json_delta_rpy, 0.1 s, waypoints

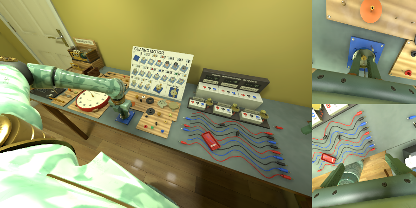R 519 -355 232, 0 0 -100, 0 -100 0, 110. L 377 387 21, 0 0 -100, 17 -98 0, 19. Base. Camera 148 39 529, 58 33 -74, 49 -87 0

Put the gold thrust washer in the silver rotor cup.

{"right": {"position": {"x": -0.1, "y": 0.1, "z": -0.2}}, "left": {"position": {"x": 9.3, "y": 2.6, "z": 23.7}, "rotation": {"roll": 0.1, "pitch": 0.0, "yaw": 0.5}}, "base": {"forward": 0.6, "left": -0.1, "turn_left": 0.0}}
